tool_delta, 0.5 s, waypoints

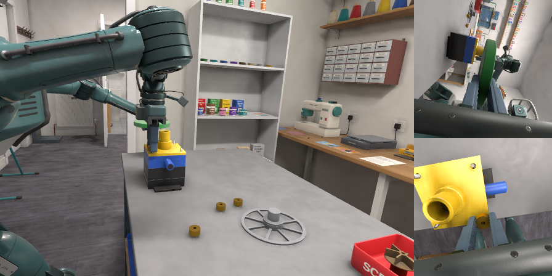R -145 195 703, -1 100 -1, 41 0 -91, 23. L -222 181 1036, 34 -1 -94, 1 -100 1, 16. Base. Camera 323, 1 22 97, 100 -6 0

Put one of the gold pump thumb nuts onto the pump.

R500500503500500624477 L500500500500499501498 B500500500
